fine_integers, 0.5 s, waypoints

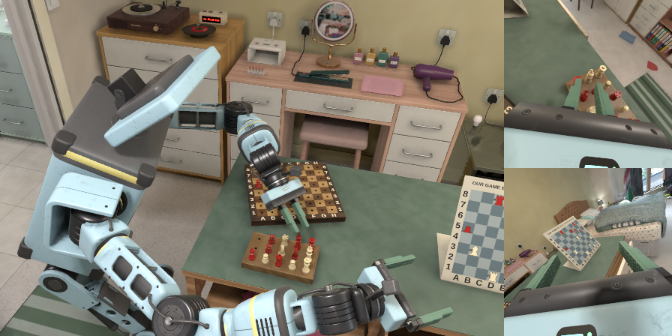R 787 -454 1169, 93 35 -8, 34 -93 -15, 110. L 577 -156 1030, 46 -65 -60, -82 -57 0, 25. Base. Camera 431 -981 1848, 1 80 -60, 100 0 2
78657,-45356,116851,-20772,-2198,-18630,11000,57730,-15641,102994,22106,-11523,11027,2481,0,0,0

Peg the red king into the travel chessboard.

78659,-45343,116843,-20773,-2200,-18629,11000,57628,-15697,98934,22109,-11517,11026,2481,3,-2,0
